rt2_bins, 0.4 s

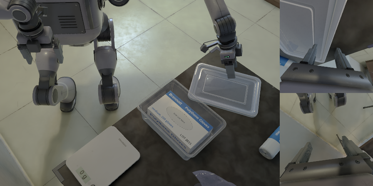R 341 1 164, 0 0 -100, 0 100 0, 94. L 296 696 20, 24 35 -91, -92 37 -10, 56. Camera 942 291 829, -56 3 -83, 4 100 1

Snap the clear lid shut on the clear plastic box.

0 128 128 128 128 128 128 0 128 128 128 127 128 129 255
